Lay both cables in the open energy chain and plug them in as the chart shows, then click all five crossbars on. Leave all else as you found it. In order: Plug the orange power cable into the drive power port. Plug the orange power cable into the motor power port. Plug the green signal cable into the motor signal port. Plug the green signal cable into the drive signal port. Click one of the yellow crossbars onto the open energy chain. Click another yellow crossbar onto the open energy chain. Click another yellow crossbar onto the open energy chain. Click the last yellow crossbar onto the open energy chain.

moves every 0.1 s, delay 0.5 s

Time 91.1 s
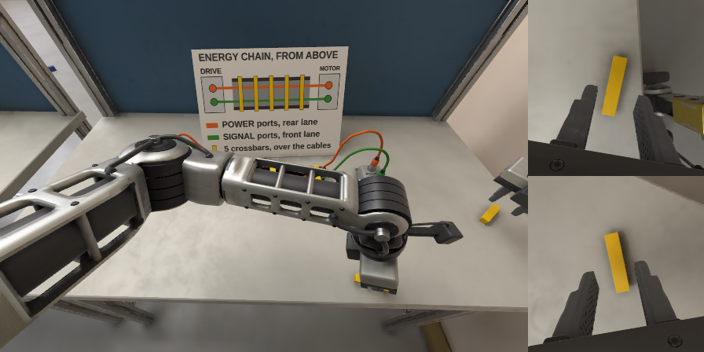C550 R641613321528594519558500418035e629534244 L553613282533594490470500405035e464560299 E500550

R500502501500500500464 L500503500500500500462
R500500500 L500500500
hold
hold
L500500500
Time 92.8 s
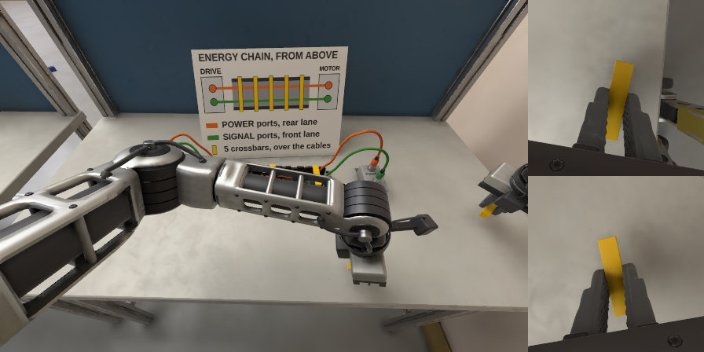C550 R629612321527594522564500423015e629534243 L547613290534594498494500400015e454560301 E500550

R440488495500489501500e494505526 L457492545500464500500
R440489494499488500500 L457493545500464500500
R440488494500488500500 L457492544500465501500
R440488495500488500500 L457492543500466501500
R440489497500488500500 L461493539500468500500
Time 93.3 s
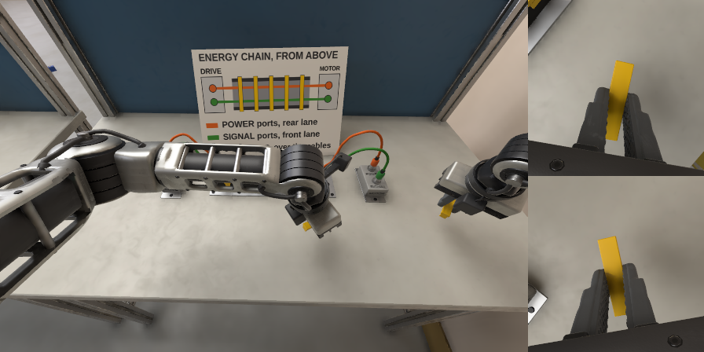C550 R598606318522594527579500439015e628536249 L525609314529594519556500417015e435559302 E500550

R441491499499488500500 L465494535500472500500
R446493506500489501500e469506545 L472495527501478501500
R453496513500490501500 L480496520501484501500
R465499516500491500500 L489498510500491500500
R477501515500493500500
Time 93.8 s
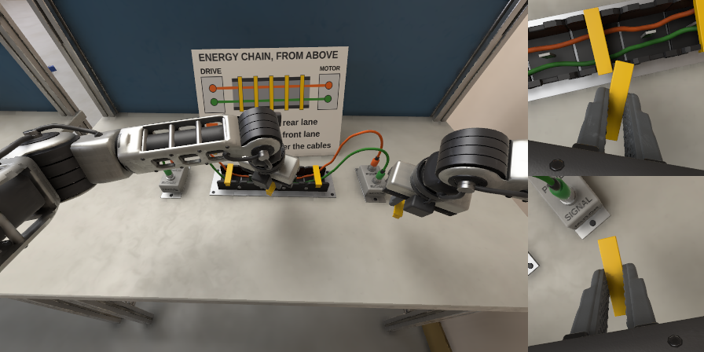C550 R565599315515594531590500457015e620541269 L501605337511594532595500468015e425556301 E500550

R489501509 L500500500
R496501503
hold
hold
L500508500
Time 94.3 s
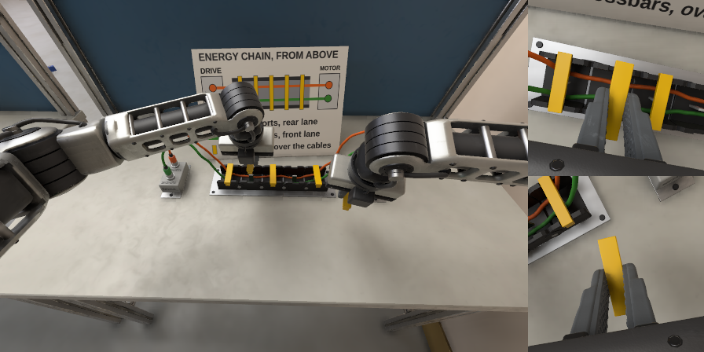C550 R541597320509594533597499475015e606543287 L490603348501594534600500498015e424555301 E500550

L500516499
L500520499
L501519500
L501516500
L500513500
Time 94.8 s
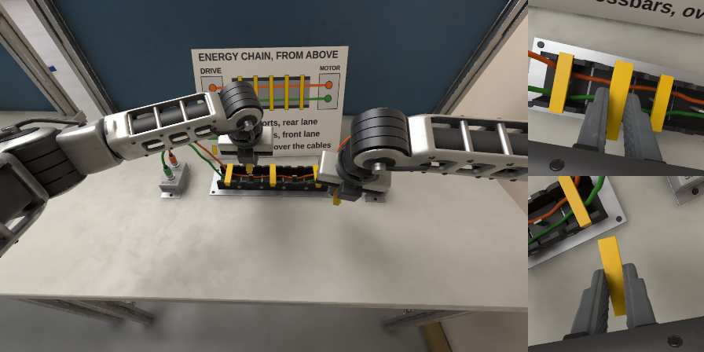C550 R539597321508594533597500476015e605543288 L490603348501594534600500498015e424555301 E500550

L500509499
L501506499
L499505500
L498505500
L498507500
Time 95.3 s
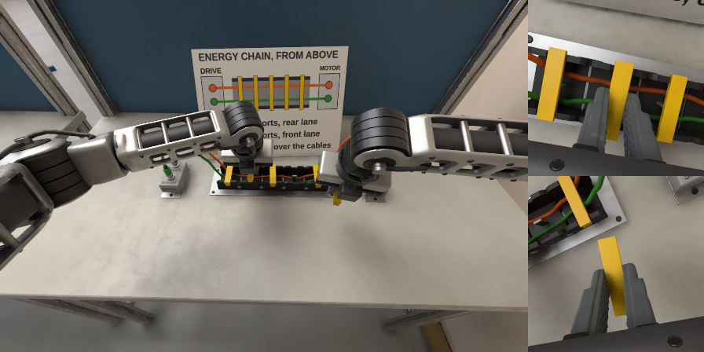C550 R539597321508594533597500476015e605543288 L491612348501594534600500498015e424559299 E500550

L499509500500499501500
L499508500
L499506500
hold
hold
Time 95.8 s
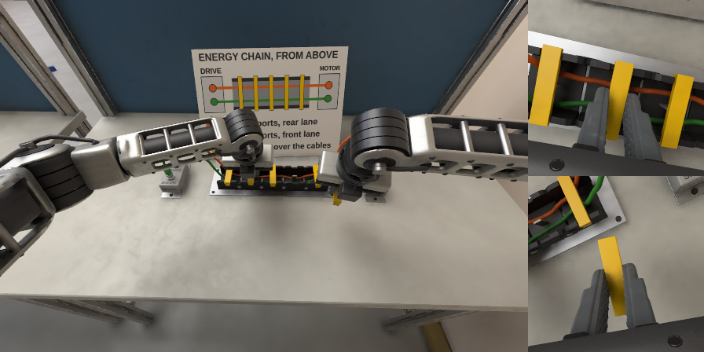C550 R539597321508594534597500476015e605544288 L491614348501594534600499498015e424560299 E500550

L500502500
L502499500
L502500500
L501502500
L499503500
L498503500
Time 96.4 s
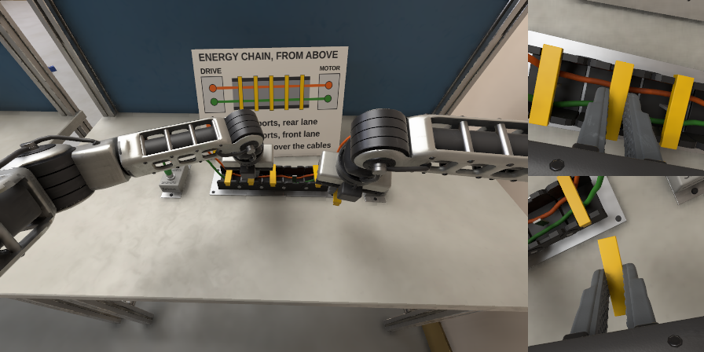C550 R539597321508594534597500476015e605544288 L491614348501594535600500498015e425560299 E500550

L496503500
R500500500 L495503500
L494503500
L495503500
L498502500
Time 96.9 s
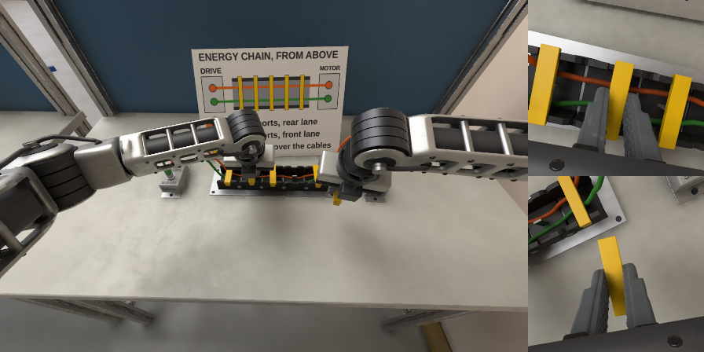C550 R539597321508594534597500476015e605543288 L491614348501594535600500498015e425560299 E500550

L499502500
L500505500
L501506500
L501504500
L501501499
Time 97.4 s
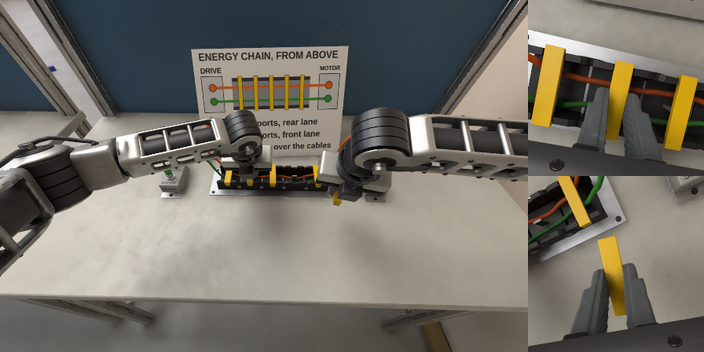C550 R539597321508594533597500476015e605543288 L490615348501594535600500498015e424560299 E500550

hold
hold
hold
L501501500499500500518
hold
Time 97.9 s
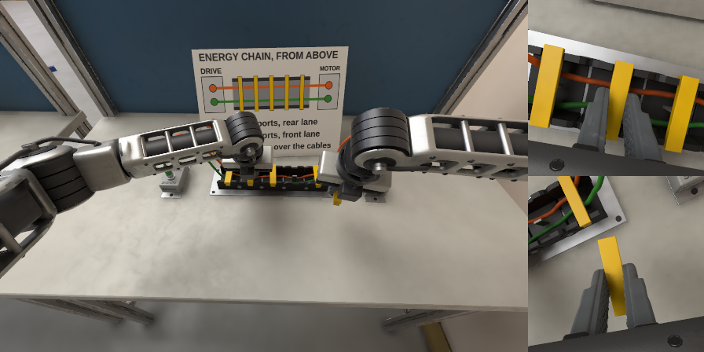C550 R539597321508594534597500476015e605544288 L490615348500594535600500498015e425561299 E500550

L500500500
hold
L500494499
L500483497
L496475489500500500504
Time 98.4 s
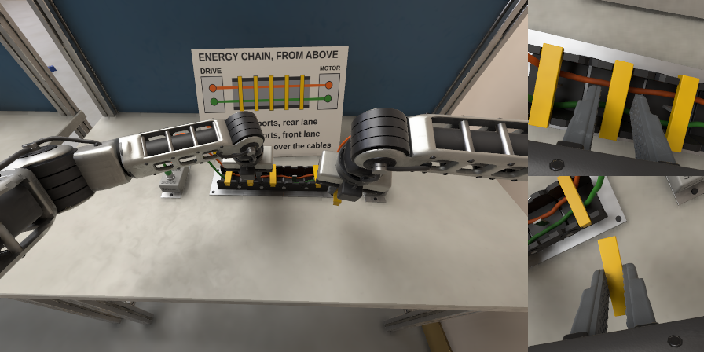C550 R539597321508594533597500476015e605543288 L490616348500594534600501499033e425561299 E500550

L490474476
L481479464500500500506
L472485458e464495486
R493502503500498500500 L462489461e457492481
R481506508500496500500 L454489469
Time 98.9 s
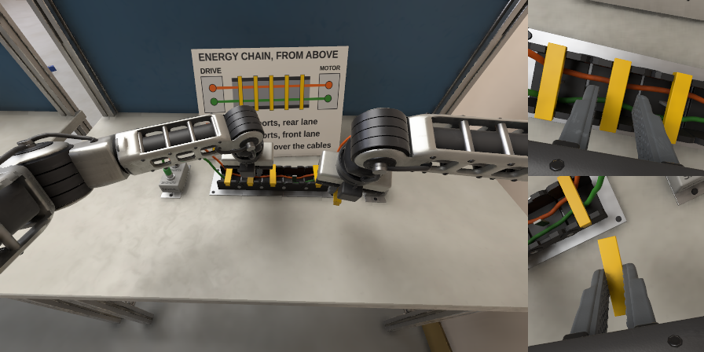C550 R539597321508594533597500476015e605543288 L490610346500594534600500498037e423558299 E500550

R469510518500494500500 L448488479
R462511530500491500500 L444488487
R466510539500489500500 L446488492499500500504
R478506544500490501500 L452488494
R488503541501492501500 L461490495
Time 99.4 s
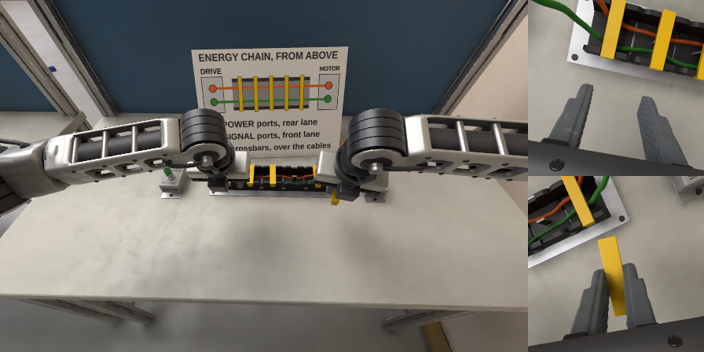C550 R536598323507594534598500479015e602544290 L474601327500594535600500498043e403555291 E500550

R494501533501494501500 L470493496500500500497
R496500521 L480496497
R499499510 L491498499
R500500502501499500500
R501500500
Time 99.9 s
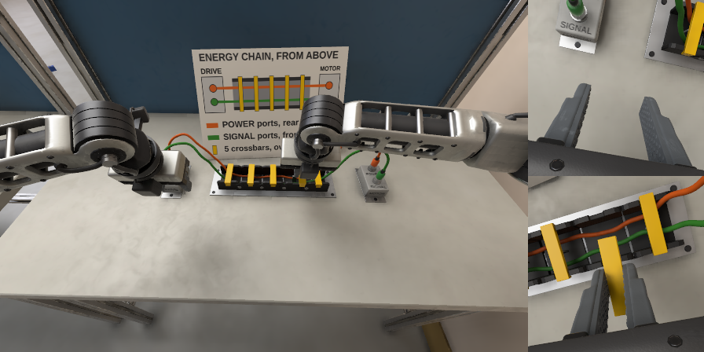C550 R522603342502594534600500495015e588547299 L448595322501594534600500498047e382546272 E500550

hold
hold
hold
R500508500499500500500
R499515500e496503501 L500499501
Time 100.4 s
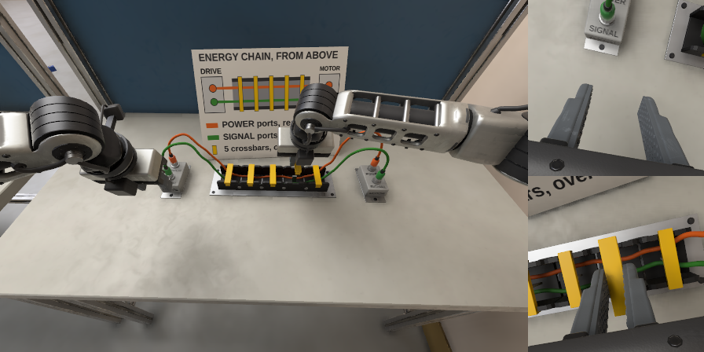C550 R521603347500594535600500499015e586546300 L442593321501594534600500498044e379544267 E500550

R499519499
R500518500 L499500500
R500517500
R500513500
R499508500
R499506500
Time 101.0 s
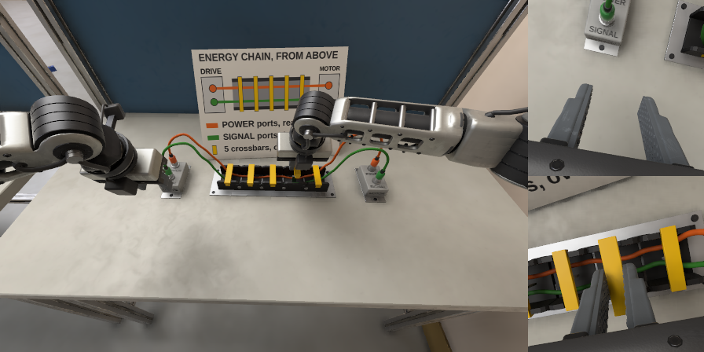C550 R520608347500594534600500498015e586548300 L443593321501594534600500498044e379544267 E500550

R500505500
R502505500
R501506499
R500506499
R499503499
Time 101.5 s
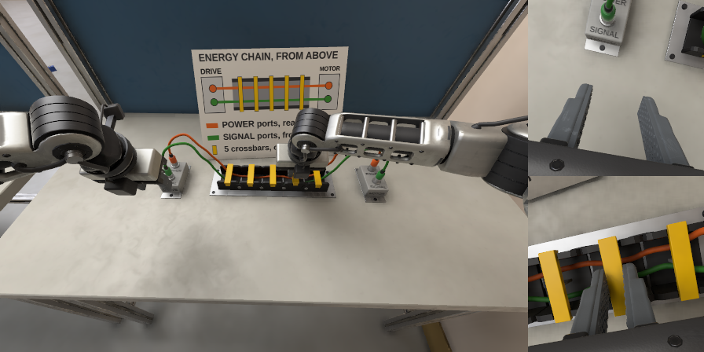C550 R520614347500594534600500499015e585551299 L442593321501594534600500498044e379544267 E500550

R499501499
R500500499
hold
hold
R499500499500500500518
hold
